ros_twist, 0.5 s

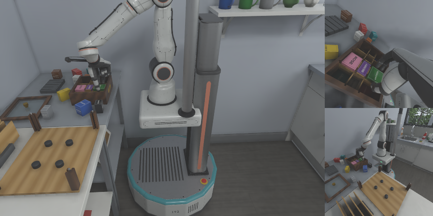R 419 -76 863, -2 0 -100, 0 -100 0, 61, tips 21 25 176, 34 107 178, 9 108 178, -15 60 80, -31 58 73. Base. Camera 100 1063 1441, -3 -83 -55, -100 5 -1

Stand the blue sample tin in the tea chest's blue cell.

twist: {linear: {x: 0.059, y: 0.153, z: 0.068}, angular: {x: 0.01, y: -0.01, z: 0.88}}
gripper: {position: 0.062}
thumb: {thumb_x: 0.000, thumb_y: 0.000, thumb_z: 0.000}
index: {index_x: 0.000, index_y: 0.000, index_z: 0.000}
middle: {middle_x: 0.000, middle_y: 0.000, middle_z: 0.000}
ring: {ring_x: 0.000, ring_y: 0.000, ring_z: 0.013}
little: {little_x: -0.001, little_y: 0.000, little_z: 0.011}
cmd_vel: {linear: {x: 0.000, y: 0.000}, angular: {z: 0.000}}
